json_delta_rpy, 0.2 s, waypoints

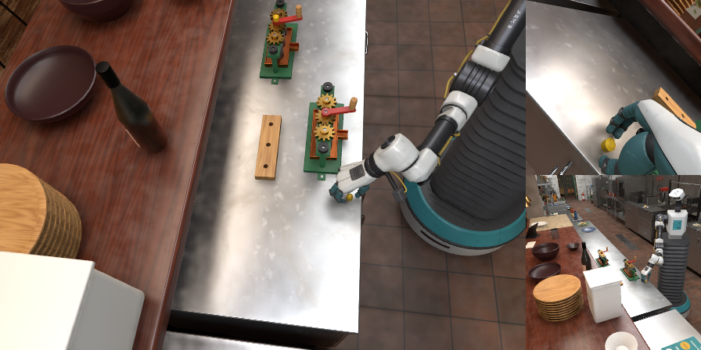R 627 -307 15, -1 0 -100, 71 -70 0, 33, tips 15 23 124, 24 71 125, 7 71 125, -10 40 66, -21 39 60. Base. Camera 1064 -138 1078, -29 -35 -89, -61 79 -11

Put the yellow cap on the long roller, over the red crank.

{"arm": {"position": {"x": 0.1, "y": -0.1, "z": 0.2}, "grip": 0.23, "thumb": {"thumb_x": 0.0, "thumb_y": 6.0, "thumb_z": 0.0}, "index": {"index_x": 0.0, "index_y": -5.0, "index_z": 0.0}, "middle": {"middle_x": 0.0, "middle_y": -5.0, "middle_z": 0.0}, "ring": {"ring_x": -0.1, "ring_y": -0.2, "ring_z": -0.5}, "little": {"little_x": 0.3, "little_y": 0.0, "little_z": 0.2}}}
